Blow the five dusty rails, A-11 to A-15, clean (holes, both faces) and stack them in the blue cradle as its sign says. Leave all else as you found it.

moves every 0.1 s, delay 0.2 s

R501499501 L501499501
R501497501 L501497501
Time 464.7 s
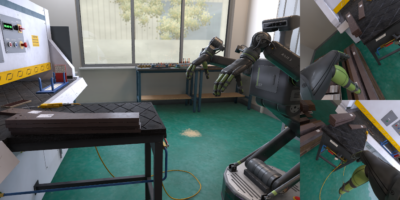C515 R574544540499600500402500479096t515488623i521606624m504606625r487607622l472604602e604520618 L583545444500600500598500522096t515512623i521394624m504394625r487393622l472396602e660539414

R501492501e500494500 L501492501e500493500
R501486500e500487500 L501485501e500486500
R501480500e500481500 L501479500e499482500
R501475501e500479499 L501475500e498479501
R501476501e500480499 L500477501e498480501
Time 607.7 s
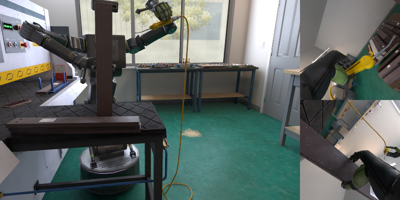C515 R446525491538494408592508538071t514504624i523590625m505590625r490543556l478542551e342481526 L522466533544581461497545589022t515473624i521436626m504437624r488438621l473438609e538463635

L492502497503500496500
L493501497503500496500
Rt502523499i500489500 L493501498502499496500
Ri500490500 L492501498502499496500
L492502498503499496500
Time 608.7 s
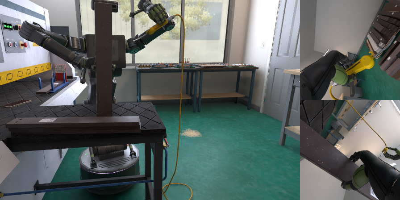C515 R445525491538494408592508538072t514503624i523590625m506590625r490543556l478542551e342481526 L516470531556577470502535594022t515473624i521436626m504437624r488438621l473438609e534459628

L497515500e502503500
R499502501501500501500 L498518501499499502500e503505501
L499523502497499503500e506510502
L499533503495499506500e511519505
L500543503492500510500e515527508
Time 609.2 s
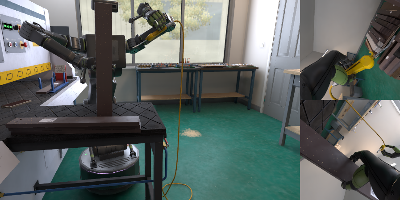C515 R445525491538495408592508538072t514503624i523590625m506590625r490543556l478542551e342481526 L515480531555578470501535594022t515473624i521436626m504437624r488438621l473438609e536462628

L501549504490500513500e516533511
L501552505489499514500e516536513
L501554505489499515500e514539513
L501552504489499515500e511539512
L501553504489499514500e509538513
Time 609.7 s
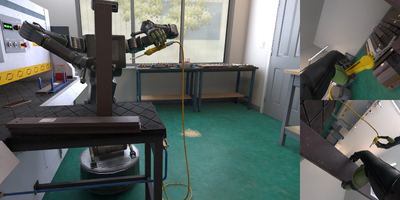C515 R445525491538495408592508537072t514503624i523590625m505590625r490543556l478542551e342481526 L515505531539581457492550586022t515473624i521436626m504437624r488438621l473438609e544480634

Rt502524499i500489500m501490499 L501550504490499513500
L500530503494500508500
L499508501497500503500
hold
R499503502
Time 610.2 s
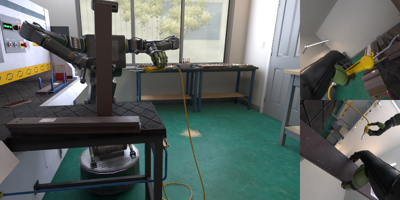C515 R445525491538495408592508537071t514503624i523590625m506590625r490543556l478542551e342481526 L516528532522580444481560578022t514473624i521436625m504437624r488437621l473438609e547495639

Rt502526498m500489499 L499498501
hold
hold
L500521501496499506500
L501544503491499512500
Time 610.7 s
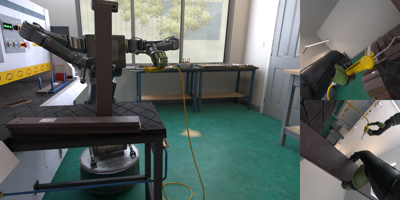C515 R445525491538495408592508537071t514503624i523590625m506590625r490543556l478542551e342481526 L515528532522580444481560578022t514473624i521436625m504437624r488437621l473438609e547495639

L502554505490499514500e499535508
Rt502525499 L502549505490499513500e498530506
L500536503492499510500t507470489i500518493r499502499
R499502502 L498523502495500506500
L498508501497500503500
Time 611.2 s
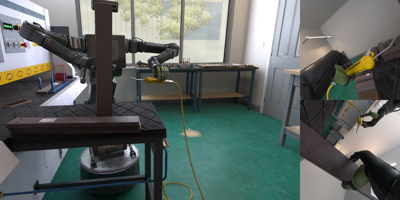C515 R446525491538495408592508537071t513503624i523590625m506590625r490543556l478542551e342481526 L516551533507574433467565568022t514473624i521436625m504437624r488437621l473438609e547510642

Rt503526498i500488500
Rt503528498i500487500m500488499
Rt503529497
hold
hold
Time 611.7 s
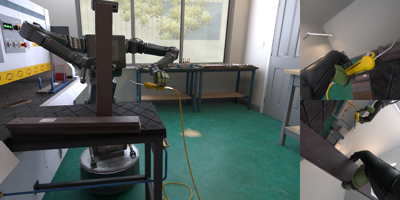C515 R446525491538495408592508538071t513504624i523590625m505590625r490543556l478542551e342481526 L516555533504571430465567566022t514473624i522437625m504437624r487437621l473438609e546512643

hold
Rt503527498i500488500 Lt508470489i498517494r501502500
Rt503525498m501488499
Rt503524499i500489500m501489499
Rt503523499
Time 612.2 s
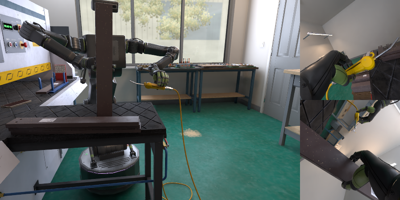C515 R446525491538495408592509538071t513504624i523590625m505590625r490543556l478542551e342481526 L516555533504571430465566566022t514473624i522437625m504437624r487437621l473438609e546512643

Rm500490499
Ri500490500
Ri500489500
Rt502524498m500489499
hold
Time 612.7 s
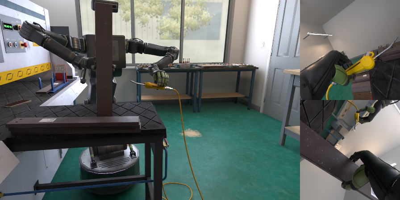C515 R446525491538495408592509538072t514503624i523590625m506590625r490543556l478542551e342481526 L516555533504571430465566566022t515473624i521437625m504437624r487437621l473438609e546512643

hold
hold
hold
Rt502523499i500490500m501490499
Rt502521499
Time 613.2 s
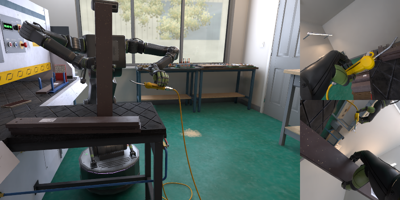C515 R446525491538495408592509538071t514504624i523590625m505590625r490543556l478542551e342481526 L516555533504571430465566566022t515473624i521437625m504437624r487437621l473438609e546512643

Rm501491499 Lt509470489m500506498r500503499
Ri500491500
Rt502520500
hold
hold
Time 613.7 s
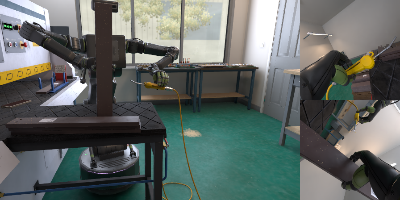C515 R446525491538495408592508538072t514503624i523590625m506590625r490543556l478542551e342481526 L516555533504571430465566566022t516473624i521436625m504437624r487438621l473438609e546512643

Rt502522499 L500500500
Rt502526498i500489500m500490499 L500502499
Rt502527498i500488500m500489499 L499504498501500499500
L500506497501501499500
L500507497501501499500
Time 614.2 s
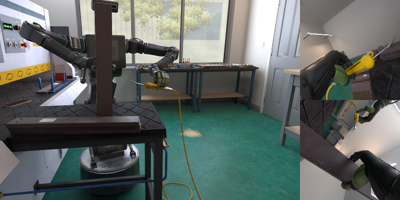C515 R446525491538495408592508538071t514503624i523590625m506590625r490543556l478542551e342481526 L516556533504571430465566566022t516473624i521436625m504437624r487438621l473438609e546513642

L500506497501501499500
Rt502525498 L500504498501501498500t506470489i499518493
L500501499502500497500
L500498500503500496500
Rt502524499i500489501 L500496500504500495500
